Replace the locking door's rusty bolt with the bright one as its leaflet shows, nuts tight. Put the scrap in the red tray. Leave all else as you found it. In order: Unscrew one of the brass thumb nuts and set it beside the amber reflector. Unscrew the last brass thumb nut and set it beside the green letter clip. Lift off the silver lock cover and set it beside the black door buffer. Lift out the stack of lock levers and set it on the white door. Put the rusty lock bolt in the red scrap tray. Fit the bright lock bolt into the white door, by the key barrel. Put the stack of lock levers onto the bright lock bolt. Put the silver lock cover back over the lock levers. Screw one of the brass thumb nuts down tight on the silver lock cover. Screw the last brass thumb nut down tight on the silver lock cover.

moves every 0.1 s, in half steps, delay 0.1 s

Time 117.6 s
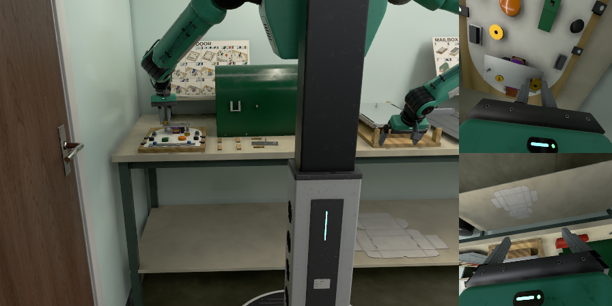C518 R646606599499581559400500499110e719505558 L427613705500600500406500466023e438536615

L502498498500382500500
L502498498500380500500
L502498498500380500500
L502498498500382500500
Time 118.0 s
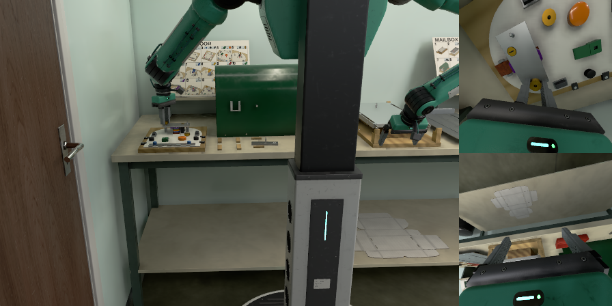C518 R646606599499581559400500499110e719505558 L427613705500600500455500411023e441539615

L502498498500382500500e517510505
L502498498500382500500
L502498498500380500500
L502498498500380500500
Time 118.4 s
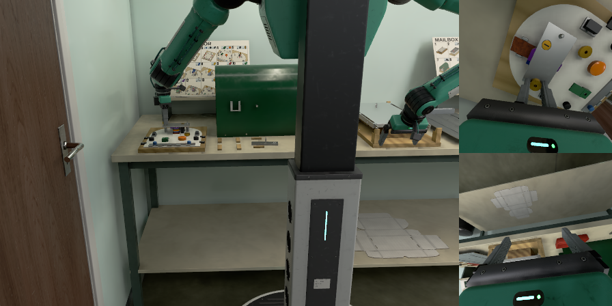C518 R646606599499581559400500499110e719505558 L427613706500600500547500412023e445543615

L502498498500382500500
L504498499500390500510
L504498499500428500500
hold
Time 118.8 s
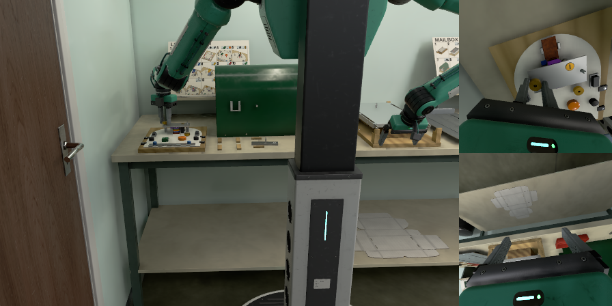C518 R646606599499581559400500499110e719505558 L427613706500600500593500463033e449545616

hold
L498498498500508500500
L498498498500548500500e485490501
L498498498500592500500
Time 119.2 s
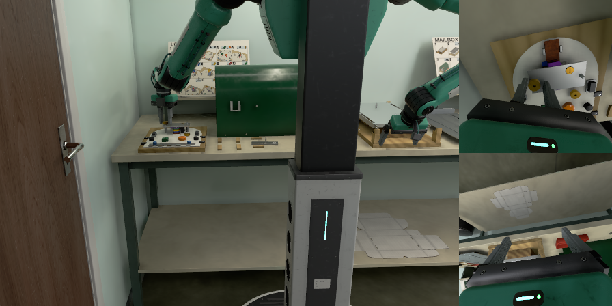C518 R647606599499581559400500499110e719505558 L427613706500600500593500463033e450546616

L498498498500614500500
L500498498500618498500
L498496498500618498500
L498498498500618500500
